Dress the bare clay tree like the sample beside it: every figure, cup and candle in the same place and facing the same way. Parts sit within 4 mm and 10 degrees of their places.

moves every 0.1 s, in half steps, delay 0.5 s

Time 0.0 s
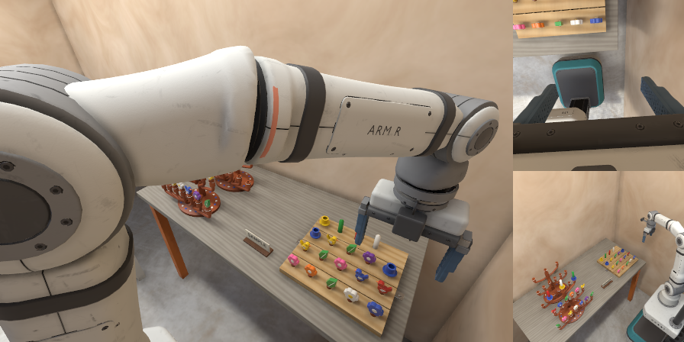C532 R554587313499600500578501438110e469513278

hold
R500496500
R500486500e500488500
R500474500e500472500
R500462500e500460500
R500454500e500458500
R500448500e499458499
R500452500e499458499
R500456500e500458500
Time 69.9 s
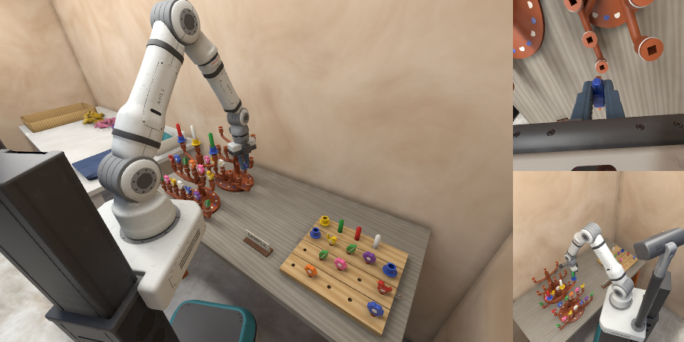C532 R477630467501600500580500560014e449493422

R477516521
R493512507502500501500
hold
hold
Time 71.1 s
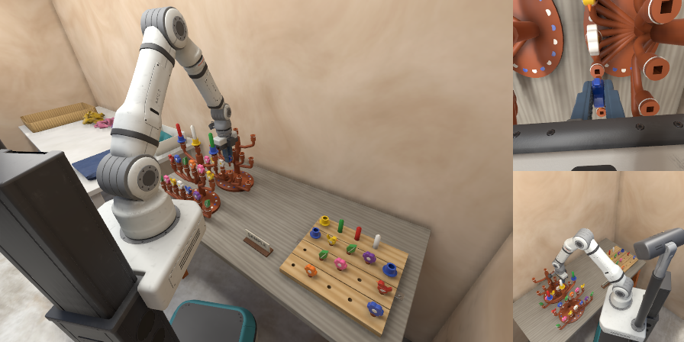C532 R458631483500600500562500579014e439496431

R501524498
R500514500
hold
hold
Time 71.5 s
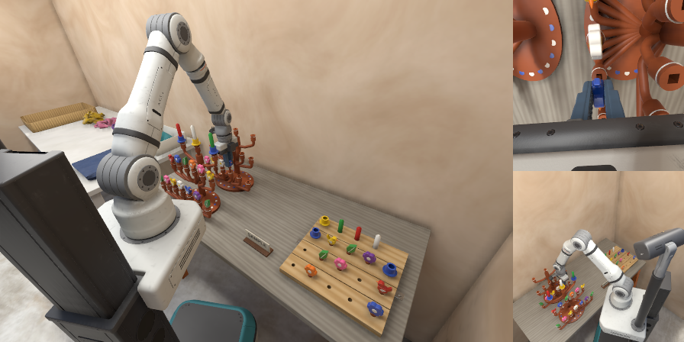C532 R458637483500600500562500578014e440499435

R498502499500500500515
hold
hold
hold
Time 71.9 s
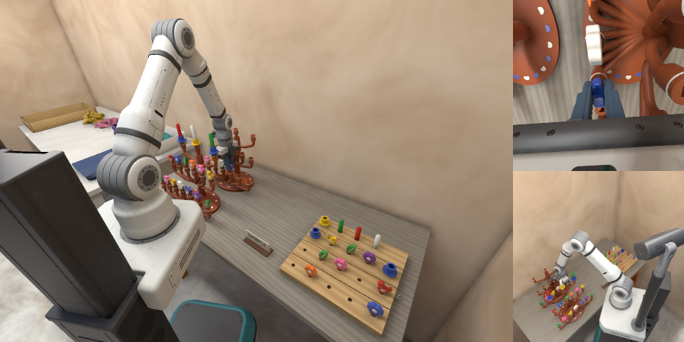C532 R458641483500600500562500579014e442502437

R501498498
hold
R500482500
R500454500
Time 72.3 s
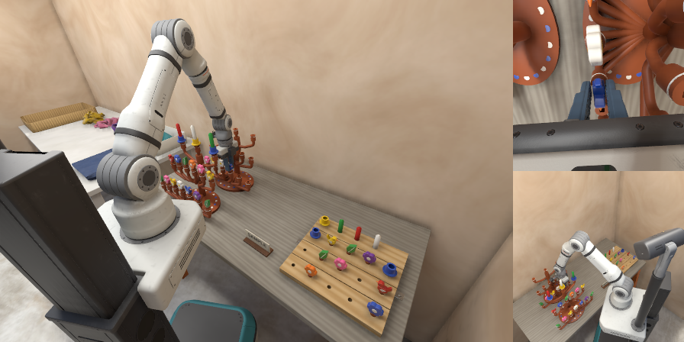C532 R458641483500600500562500578023e441502437

R507444493
R521454482
R542474468
R563494450
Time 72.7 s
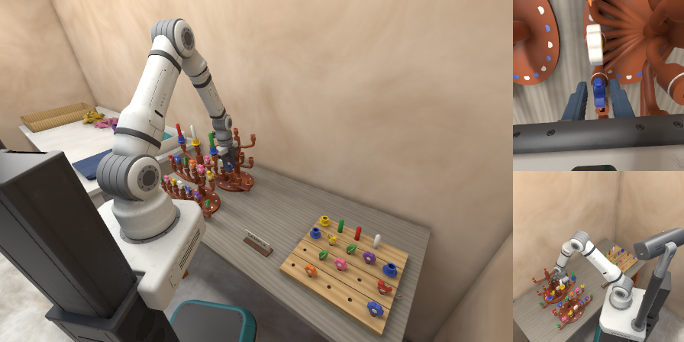C532 R458641483500600500562500578029e442502437

R575508434
R580514430
R578516429498500499503
R577514428
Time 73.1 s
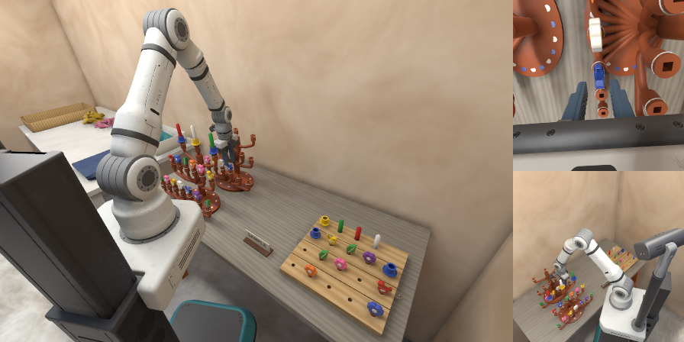C532 R460632481500600500562500579029e441496431

R578510426
R577508424
R576508422500502500500
R575510424
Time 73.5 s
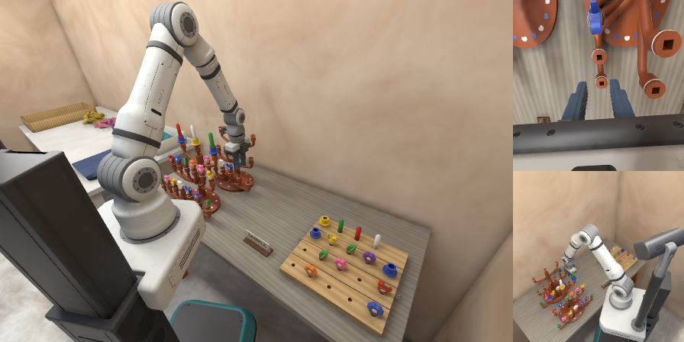C532 R475632468499600500562500578029e450494424

R576510425
R576512425499500497500
R576512425
R576512425
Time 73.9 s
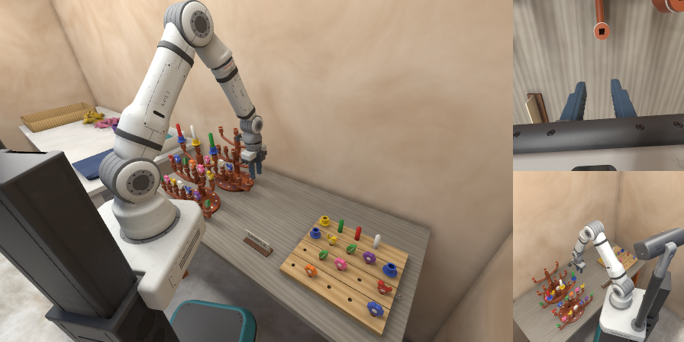C532 R492635452499600500562500579032e460495417

R576510425
R575508424498502499500
R575508424
R575510424
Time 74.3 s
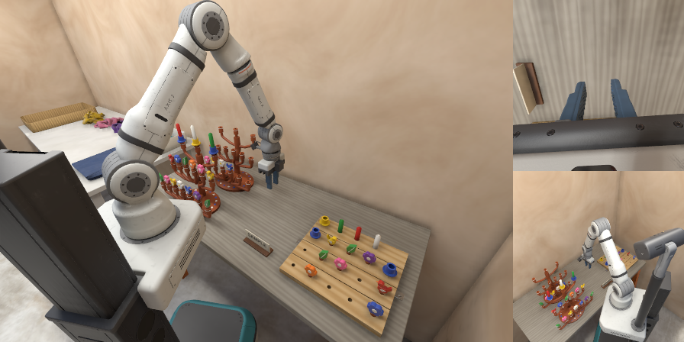C532 R509637436499600500563500578032e471497408

R576512422
R575512424
R575512424
R575512424
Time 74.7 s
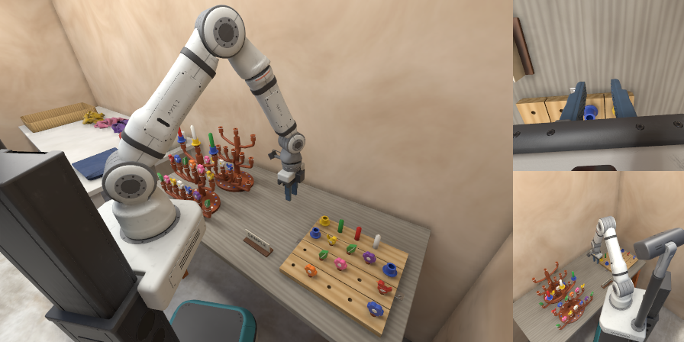C532 R526640419500600500563500578032e481501398

R576510425
R576510425498502499500
R575508424
R575506424
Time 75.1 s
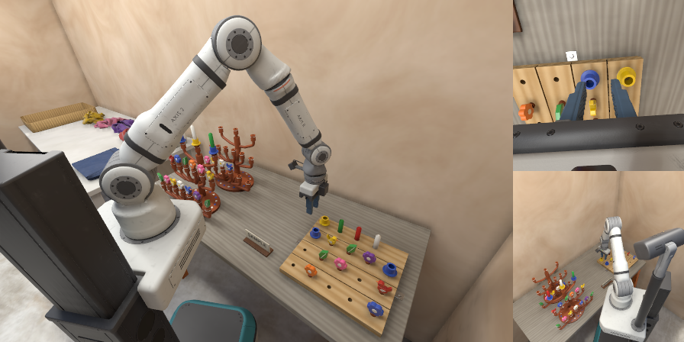C532 R542642403500600500563500577032e490506388

R572508428
R566514433
R550520451
R527522472
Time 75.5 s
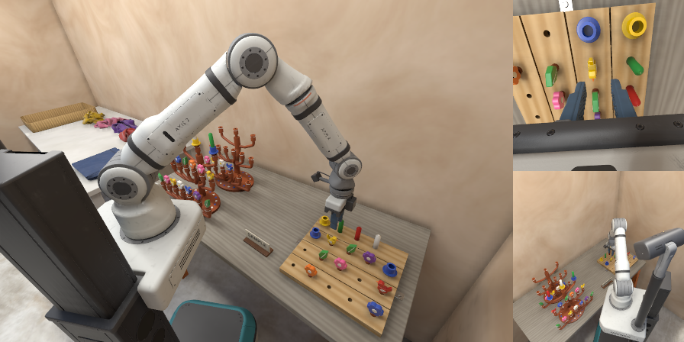C532 R559645386500600500564500577032e498514379

R511518490
hold
hold
hold
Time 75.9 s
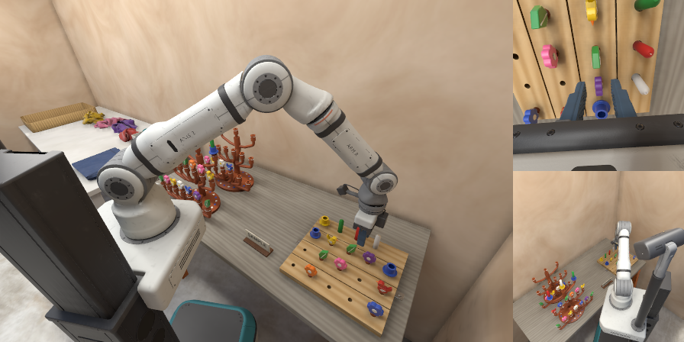C532 R574647370500600500564500577032e505525370

R499518502
R499536502
R499550502
R500552500
